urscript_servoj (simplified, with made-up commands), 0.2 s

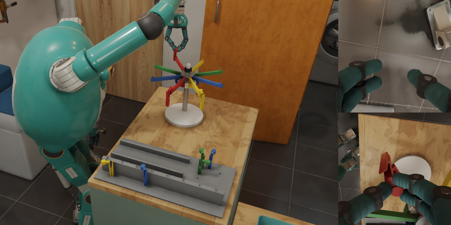R joints 131 31 -86 67 -63 102 -95, 474 6 1166, 1 -14 -99, 93 -37 6, 3, tips 0 -11 144, 12 5 145, -12 13 146. L joints 17 39 -89 58 -148 18 -47, 66 331 372, -7 -6 -100, -36 -93 9, 30, tips 0 24 146, 12 -23 147, -12 -23 147. Torso joints 469. Base. Camera 132 -1375 1829, 19 79 -58, 98 -20 5
right: servoj([2.2897, 0.5368, -1.5070, 1.1696, -1.0943, 1.7840, -1.6551])
right: rq_move(249)
right: set_thumb([0.000, -0.011, 0.144])
right: set_index([0.012, 0.005, 0.145])
right: set_middle([-0.012, 0.013, 0.146])
left: servoj([0.2993, 0.6800, -1.5460, 1.0098, -2.5875, 0.3137, -0.8275])
left: rq_move(195)
left: set_thumb([0.000, 0.024, 0.146])
left: set_index([0.012, -0.023, 0.147])
left: set_middle([-0.012, -0.023, 0.147])
set_torso([0.469])
set_base([0.000, 0.000, 0.0000])

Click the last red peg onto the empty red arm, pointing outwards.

right: servoj([2.2709, 0.5367, -1.5142, 1.1992, -1.1102, 1.7598, -1.6410])
right: rq_move(255)
right: set_thumb([0.000, 0.010, 0.133])
right: set_index([0.012, -0.007, 0.139])
right: set_middle([-0.012, -0.009, 0.136])
left: servoj([0.2984, 0.6801, -1.5442, 1.0107, -2.5901, 0.3146, -0.8266])
left: rq_move(193)
set_base([0.000, 0.000, -0.0001])
